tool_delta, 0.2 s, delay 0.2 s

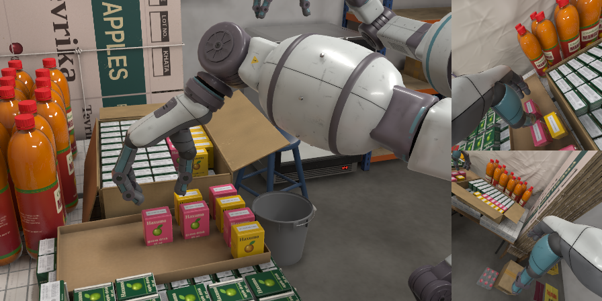R 170 195 1429, 0 100 0, -96 0 -26, 119, tips 21 -14 152, 30 130 154, 6 130 155. L -112 381 695, -3 100 0, 96 2 29, 52, tips 21 -22 153, 33 -94 155, 9 -94 155. Base. Camera 622, 0 41 91, 100 0 0

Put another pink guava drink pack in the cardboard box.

R499500500t500500500 L494497504501499499501t500500500i500500500m500500500 B500500500
